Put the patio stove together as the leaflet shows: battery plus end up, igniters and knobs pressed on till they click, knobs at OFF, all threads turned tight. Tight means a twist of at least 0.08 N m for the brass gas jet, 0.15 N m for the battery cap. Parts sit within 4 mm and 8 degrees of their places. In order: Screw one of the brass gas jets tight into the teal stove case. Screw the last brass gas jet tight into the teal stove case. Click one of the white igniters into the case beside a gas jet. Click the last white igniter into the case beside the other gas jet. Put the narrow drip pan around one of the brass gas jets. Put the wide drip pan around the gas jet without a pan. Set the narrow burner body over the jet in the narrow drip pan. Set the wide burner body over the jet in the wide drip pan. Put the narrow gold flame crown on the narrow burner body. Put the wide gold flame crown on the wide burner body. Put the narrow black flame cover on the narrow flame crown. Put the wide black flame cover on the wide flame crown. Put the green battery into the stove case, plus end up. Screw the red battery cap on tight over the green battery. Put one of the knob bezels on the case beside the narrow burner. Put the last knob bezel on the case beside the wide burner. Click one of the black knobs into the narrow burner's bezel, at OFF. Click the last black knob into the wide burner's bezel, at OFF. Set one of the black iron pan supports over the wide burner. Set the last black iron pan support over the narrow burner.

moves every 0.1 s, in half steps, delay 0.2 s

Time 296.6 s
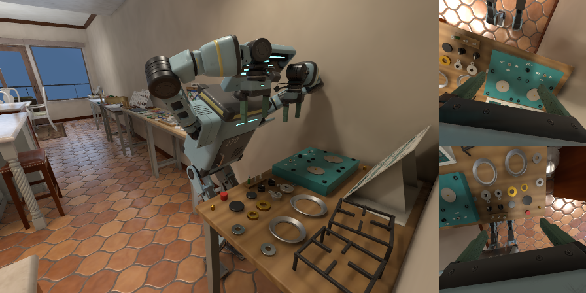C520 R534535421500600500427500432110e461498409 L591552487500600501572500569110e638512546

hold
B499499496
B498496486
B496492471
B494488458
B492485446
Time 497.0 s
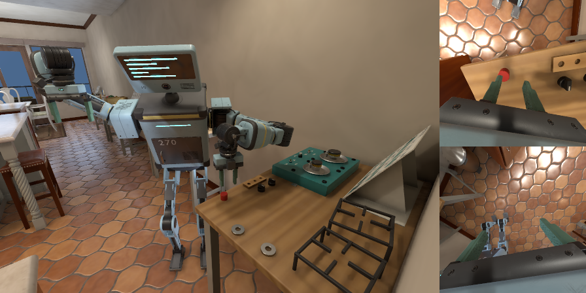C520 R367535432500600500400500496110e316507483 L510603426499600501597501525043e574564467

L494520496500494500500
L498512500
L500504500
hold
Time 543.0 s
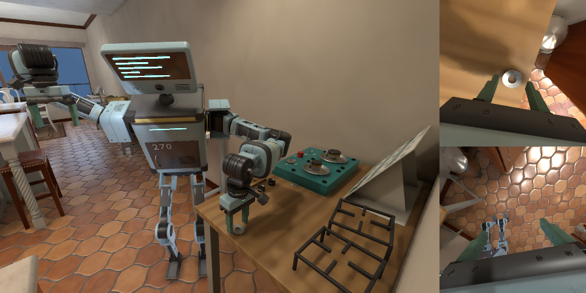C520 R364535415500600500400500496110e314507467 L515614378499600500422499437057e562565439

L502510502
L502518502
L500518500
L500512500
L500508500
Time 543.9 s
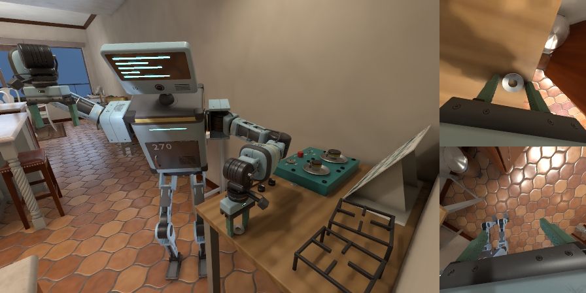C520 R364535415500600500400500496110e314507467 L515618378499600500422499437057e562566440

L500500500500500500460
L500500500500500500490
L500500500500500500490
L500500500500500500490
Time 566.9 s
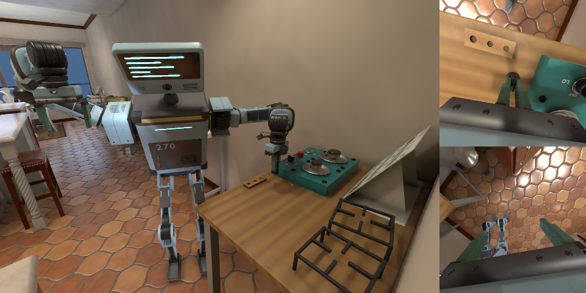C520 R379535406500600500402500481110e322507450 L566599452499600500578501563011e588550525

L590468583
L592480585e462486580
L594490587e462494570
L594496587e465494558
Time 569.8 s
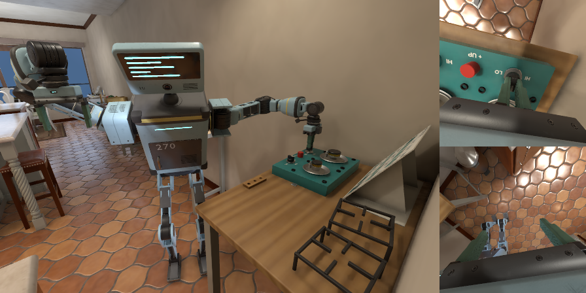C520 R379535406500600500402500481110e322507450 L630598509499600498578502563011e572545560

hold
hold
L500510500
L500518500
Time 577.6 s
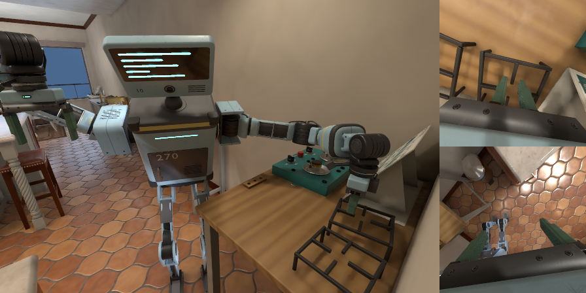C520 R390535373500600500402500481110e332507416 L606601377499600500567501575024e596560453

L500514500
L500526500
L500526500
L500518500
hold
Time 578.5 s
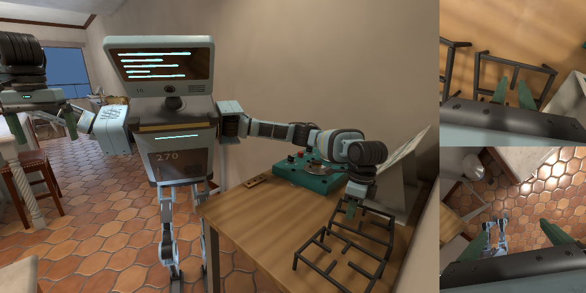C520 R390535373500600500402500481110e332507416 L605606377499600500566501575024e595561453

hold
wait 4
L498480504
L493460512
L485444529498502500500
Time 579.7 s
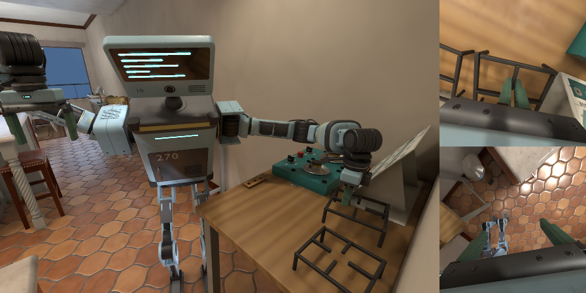C520 R390535373500600500402500481110e332507416 L602596384498600500567501574007e597558459

L464474610500504500500
L472478615500504500500
L478482617500504500500
L490486620500504500500e470470623
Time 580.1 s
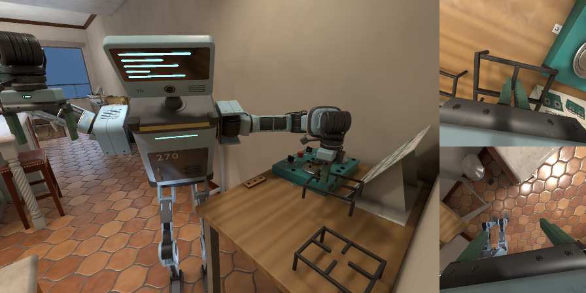C520 R390535373500600500402500481110e332507416 L594589406499600499569501572007e599553481

L500488620500504500500e458474624
L514492619500504500500e446474623
L526494617500504500500e438480611
L540496612500504500500
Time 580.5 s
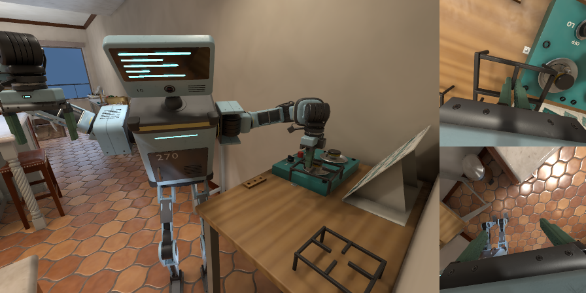C520 R390535373500600500402500481110e332507416 L592586432499600499572502570007e593546508

L553496607500504498500
L565496601500504498500
L573496594e460504544
L582498586500502498500e475508527
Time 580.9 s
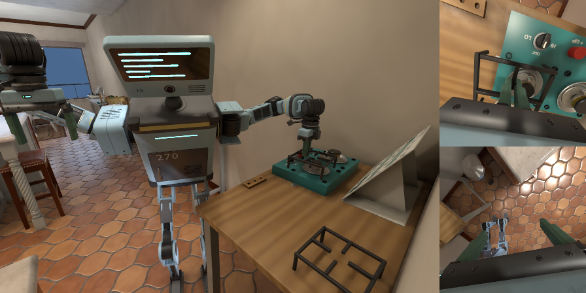C520 R390535373500600500402500481110e332507416 L600586456498600499574502567007e580542530

L590500579502504498500e487504513
L595500571502504498500
L595500561
L590498551500502498500
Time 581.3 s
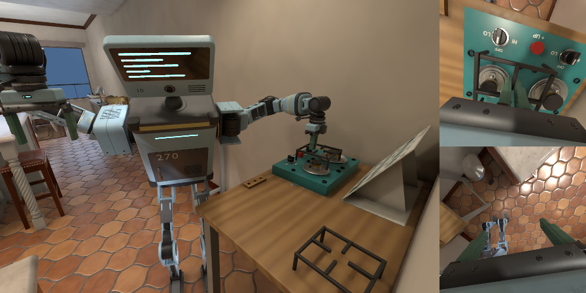C520 R390535373500600500402500481110e332507416 L618587475499600499576502565007e573543537

L582500542
L568502531500502498500e523508475
L555504523
L531508512
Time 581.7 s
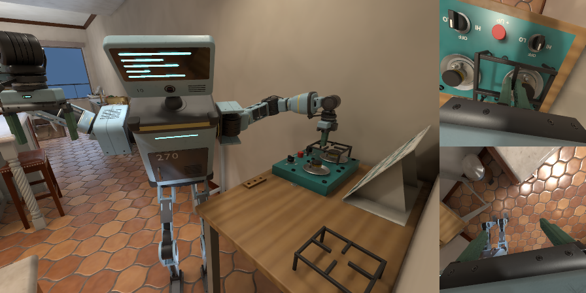C520 R390535373500600500402500481110e332507416 L638587487498600499577502563007e577542533

L512512503
L504508498
L502502498
hold
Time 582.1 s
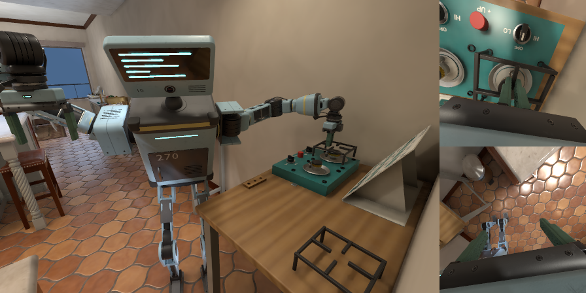C520 R390535373500600500402500481110e332507416 L646590490499600500578501563007e580544530

hold
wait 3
L498498498498500500500
L498500498
L498502498
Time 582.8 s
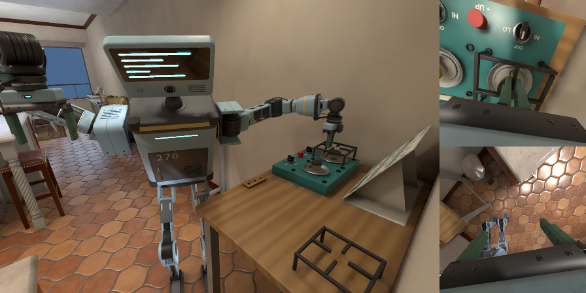C520 R390535373500600500402500481110e332507416 L646591490499600500578501563007e580544530

L500504498
L500506500
L500506500
hold
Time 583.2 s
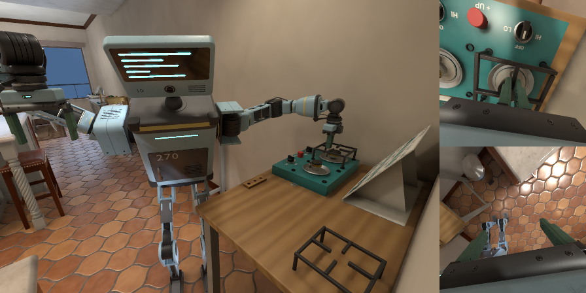C520 R390535373500600500402500481110e332507416 L646592490499600499578501563007e580544530

hold
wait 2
L498500500
L498504500500500500510
hold
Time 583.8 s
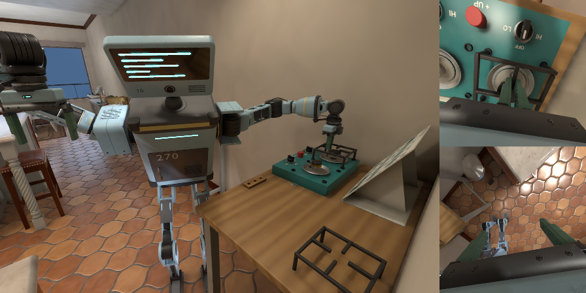C520 R390535373500600500402500481110e332507416 L646593490499600499578501563007e580544530

hold
hold
L500498500
L500482498
L496468492
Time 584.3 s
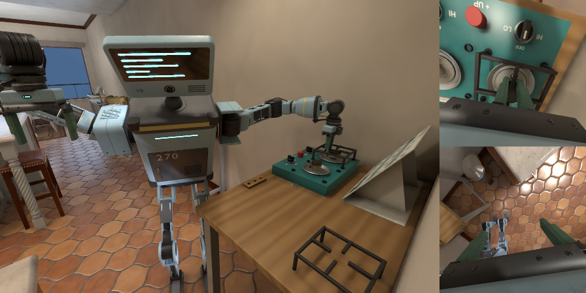C520 R390535373500600500402500481110e332507416 L646594490499600499578501563017e580545530

L485468471
L473474447
L462480422
L453484405
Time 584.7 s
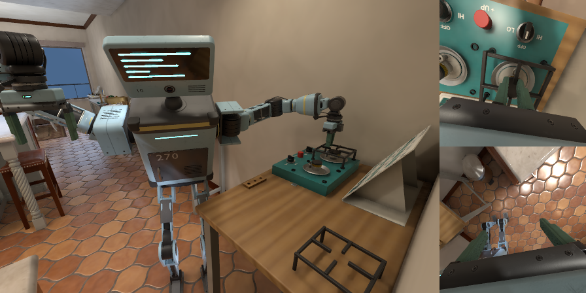C520 R390535373500600500402500481110e332507416 L644588487499600499578501563017e581543529

L449488397e519506475
L447492393e526510465
L447494393498502500500e530510455
L447496393
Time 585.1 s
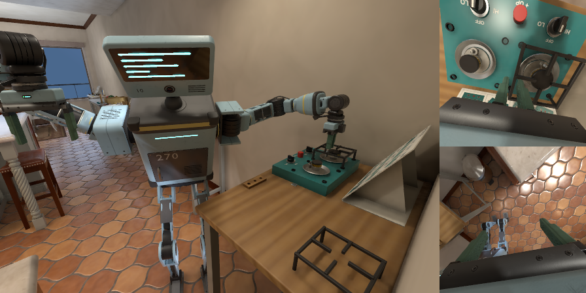C520 R390535373500600500402500481110e332507416 L634585468499600500578501563017e584543525

L445496391
L445498391500500500507
L445500393
L445500393
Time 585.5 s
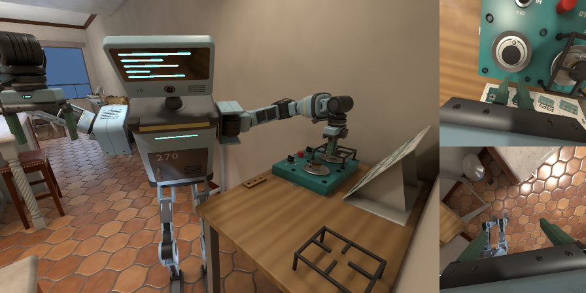C520 R390535373500600500402500481110e332507416 L622583444499600499578501562017e591545513

L445500393
L445500393
L447500393500502500500
L445502393
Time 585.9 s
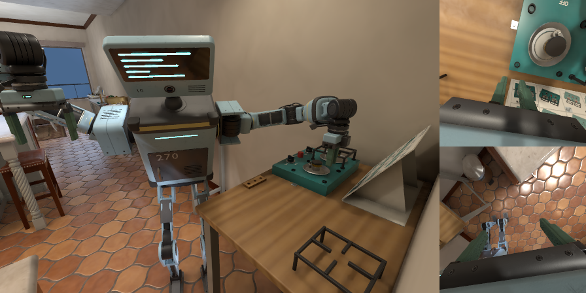C520 R390535373500600500402500481110e332507416 L610583421499600500578501562024e597549495

L445504393e500520390
L445506393498502500500e491514391
L445506393e483510391
L445510393e475508393
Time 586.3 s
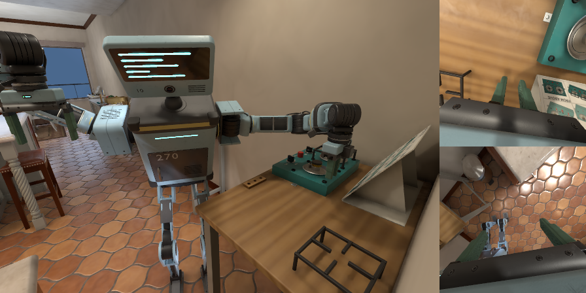C520 R390535373500600500402500481110e332507416 L597583398499600500579501561024e599555471

L445512393e469496398
L445516395e463490400
L447518397
L451524401
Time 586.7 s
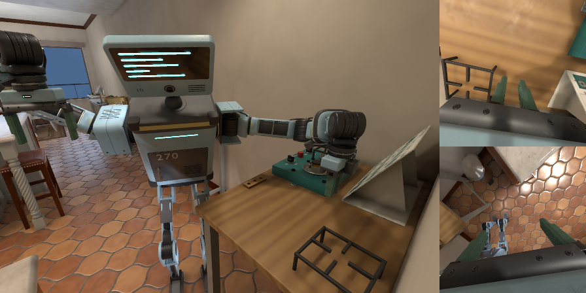C520 R390535373500600500402500481110e332507416 L587585378499600500579501561024e594556447

L456532414
L464538428500502500500
L475542449
L484542467
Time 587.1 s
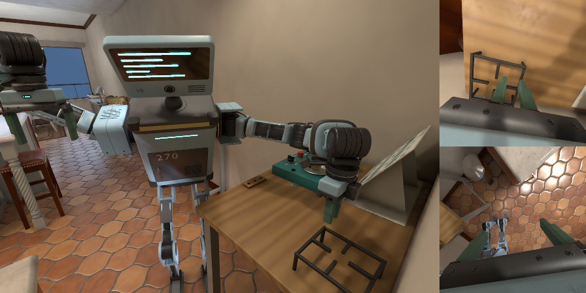C520 R390535373500600500402500481110e332507416 L574590354499600500579501561024e583556428

L493534484
L498526492
L500514498
L500506500
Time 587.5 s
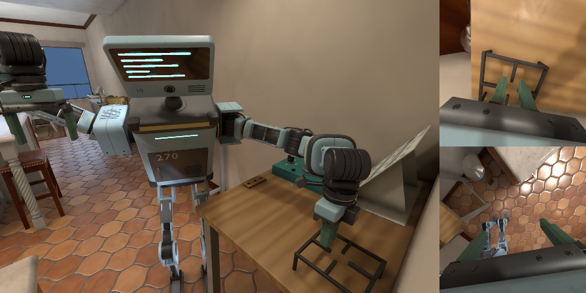C520 R390535373500600500402500481110e332507416 L569599345499600500580501560024e577559421

hold
hold
hold
L500514500
L500526500
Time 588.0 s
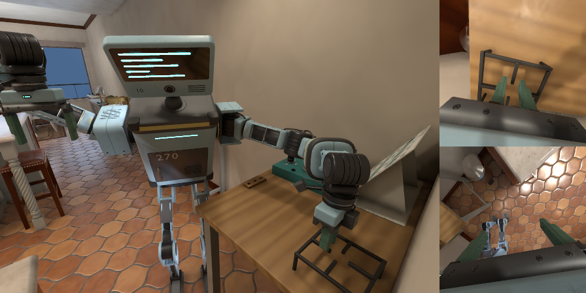C520 R390535373500600500402500481110e332507416 L569601345499600500580501560024e577560421

L502526502
L502516500
L500508500
hold
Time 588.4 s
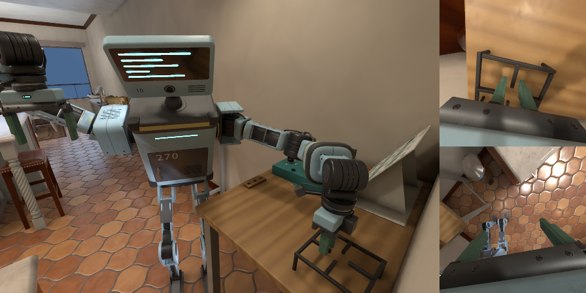C520 R390535373500600500402500481110e332507416 L569605345499600500580501560024e577562421

hold
L500500500500500500475
hold
hold
